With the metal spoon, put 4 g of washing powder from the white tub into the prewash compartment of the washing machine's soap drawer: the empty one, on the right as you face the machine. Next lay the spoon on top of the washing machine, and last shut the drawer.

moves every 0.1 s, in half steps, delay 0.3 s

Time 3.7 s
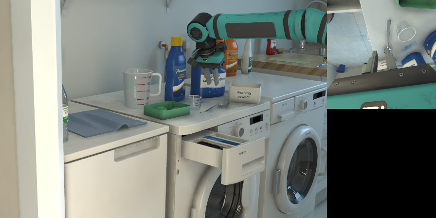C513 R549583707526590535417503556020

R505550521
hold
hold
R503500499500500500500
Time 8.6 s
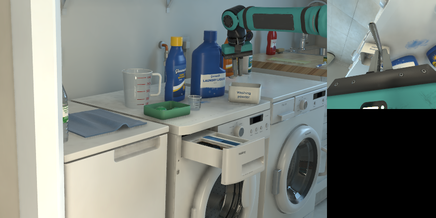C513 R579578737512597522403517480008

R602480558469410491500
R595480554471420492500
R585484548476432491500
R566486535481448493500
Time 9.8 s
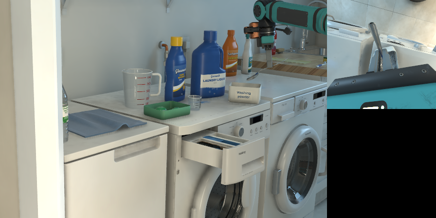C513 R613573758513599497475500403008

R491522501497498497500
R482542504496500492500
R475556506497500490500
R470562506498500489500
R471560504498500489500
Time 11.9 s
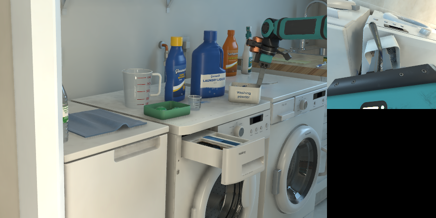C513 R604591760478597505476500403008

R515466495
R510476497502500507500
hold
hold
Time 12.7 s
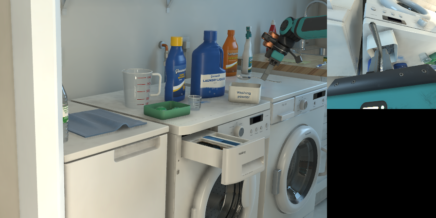C513 R607586759457590511476500403008

R515472495492500474500
R519462494490500458500
R522460493489500449500
R521460495486500444500
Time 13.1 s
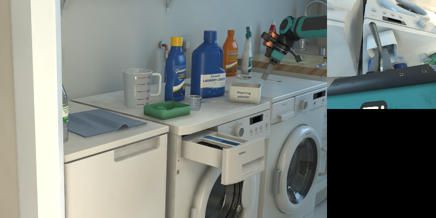C513 R607585759460591510476500403008

R517466495486500444500
R510478497486502444500
R503492497487502448500
R494518500489500460500
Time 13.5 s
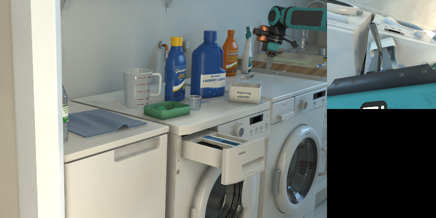C513 R610579758488599503476500403008

R484542503493500472500
R477556504494500481500
R473556505497500486500
R475548506497500490500
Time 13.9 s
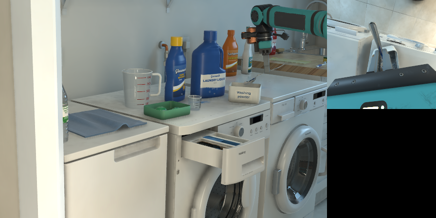C513 R610579758515599496475500403008

R479538505
R482528504501500503500
R482524502503500510500
R482518502506500519500
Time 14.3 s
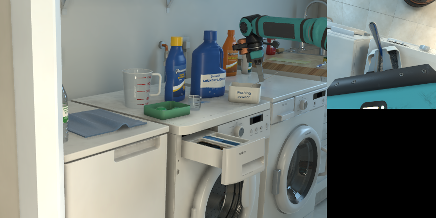C513 R606589760523597494475500403008

R485510501507500528500
R491498501509500535500
R501486498511500540500
R511480498512500543500
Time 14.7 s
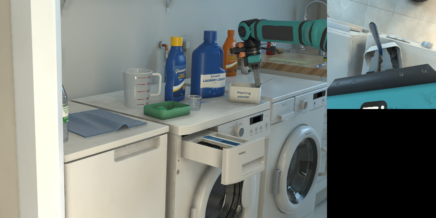C513 R602593760517598495475500403008

R517482495513500545500
R517488493513500547500
R517492493513500547500
R519488494511500545500
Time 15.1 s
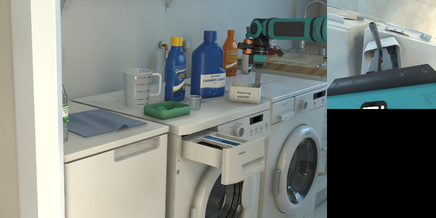C513 R602592760495600501475500403008

R519480494511500540500
R519468494507500532500
R517464495505500521500
R512470496504500512500
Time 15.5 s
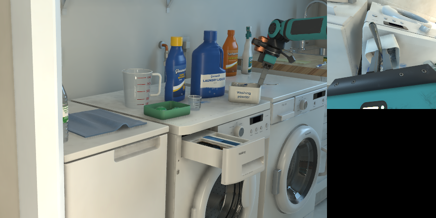C513 R605591760469595508476500403008

hold
hold
hold
hold
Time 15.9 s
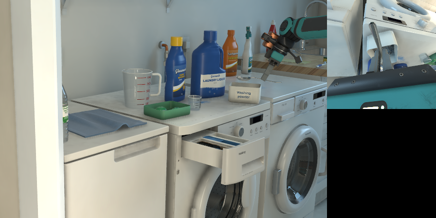C513 R607586759458590511476500403008

hold
R508484496496500488500
R517472495492500474500
R521462495490500458500
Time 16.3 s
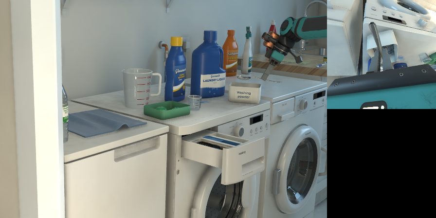C513 R607586759457590511476500403008

R525458494487500448500
R524460494486502444500
R519466494484502443500
R510478495486500444500
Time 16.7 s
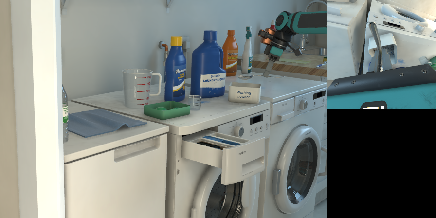C513 R609582759472596507476500403008

R503492499487500448500
R496518501489500460500
R489542502493500472500
R484556503496500482500
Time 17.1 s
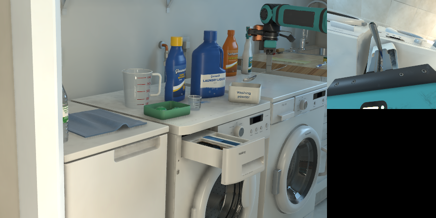C513 R612577758504600499476500403008

R480556503497500486500
R480548503497500490500
R480538503498500493500
R477526504500500500500
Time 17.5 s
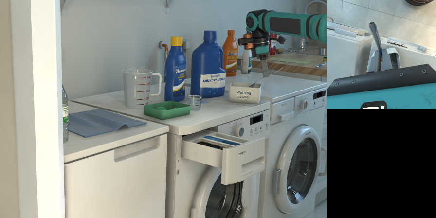C513 R609584759521598495475500403008

R473520505502500507500
R470518506504500518500
R475512506508500531500
R487500502510500538500
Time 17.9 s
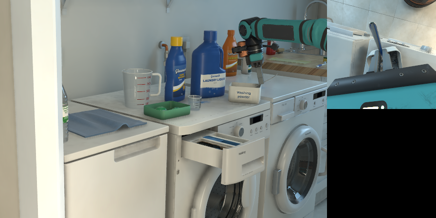C513 R605591760524597494475500403008

R501486498512500543500
R512482496512500543500
R517482495513500545500
R517488495513500547500
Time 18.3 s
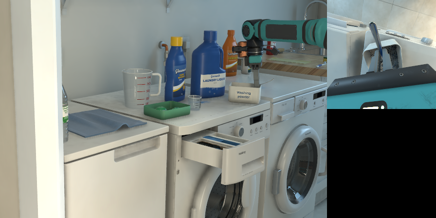C513 R601593761508600497476499403008

R517490495513500547500
R519486494511500545500
R519478494510500542500
R519470494507500532500
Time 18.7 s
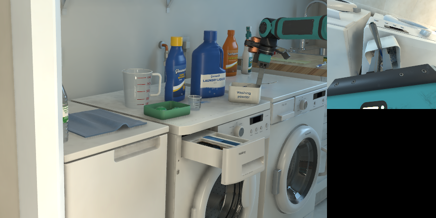C513 R603591760482598504476500403008

R517464495507500522500
R512472496504500512500
hold
hold
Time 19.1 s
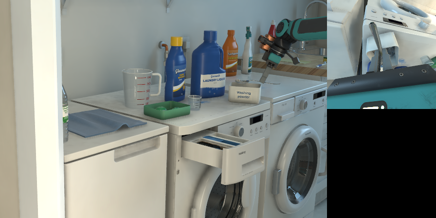C513 R606588760460591510476500403008

hold
hold
hold
hold
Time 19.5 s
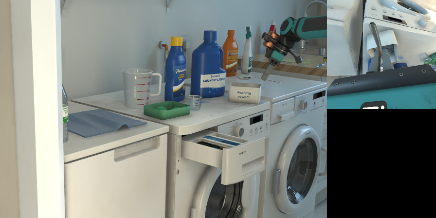C513 R607586759457590511476500403008

R500496483500502500500
R498498465500504500500
R493500436500508500500
R491502414500510500500
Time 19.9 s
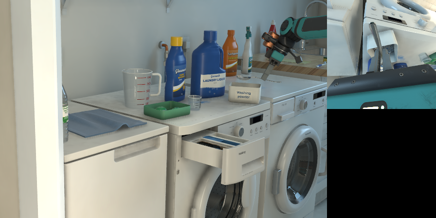C513 R607586759457590511476500403008

R487506395500512500500
R487506383500514500500
R484506375500514500500
R484506373500516500500
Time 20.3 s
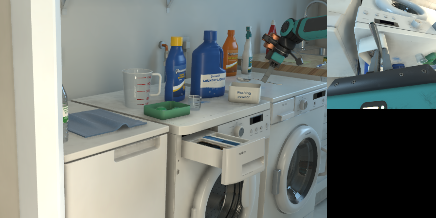C513 R605587749458590513471500404008

R485508371500514500500
R485508371500514500500
R485508371499514502500
R484506373499516502500
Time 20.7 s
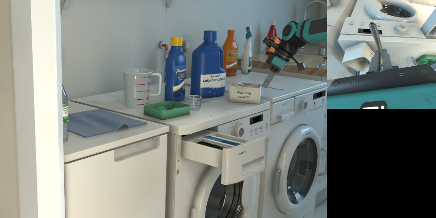C513 R602588728459590517463500407008

R484508373497516501500
R484510375498514499500
R479514375498514499500
R476520379500514500500
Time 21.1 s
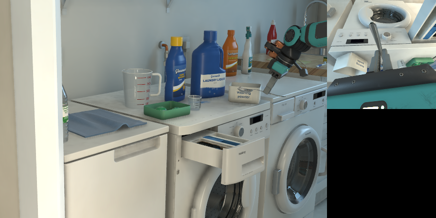C513 R599590707460590521455500411008

R471526385498514499500
R469534393498514499500
R465538402498514499500
R463542410498512499500
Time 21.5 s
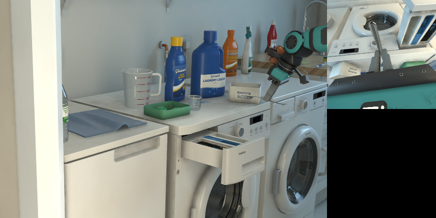C513 R595593686463590524447500415008

R460544417498512499500
R458548423496512499500
R458552427494512494500
R462554435491510490500
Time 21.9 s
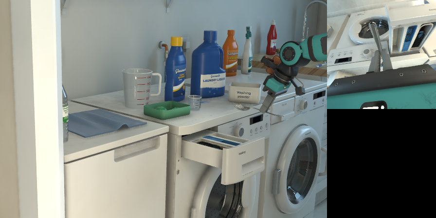C513 R589600669466590526440500420008

R472550454483506481500
R484542473475504474500
R493528491469502468500
R494516500468500465500
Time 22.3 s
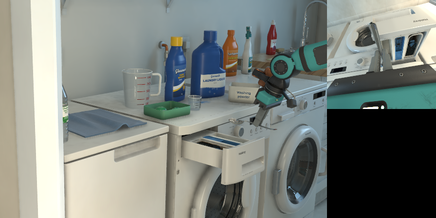C513 R582610658472593525435500424008

R494500504468500465500
R496488505468500465500
R496478505466500464500
R496474505465502466500
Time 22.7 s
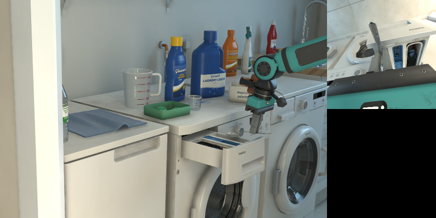C513 R580615656490599509434500425008

R496470505465504466500
R496466505463506467500
R496464505460510469500
R496466505458512470500
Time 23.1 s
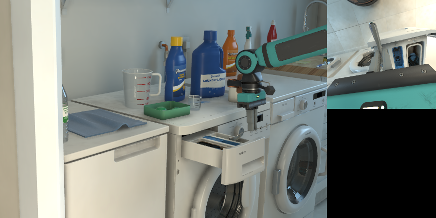C513 R579612657510599490433499425008

R495466502455518471500
R497466503453520470500
R497468503455524471500
R497470503457524472500
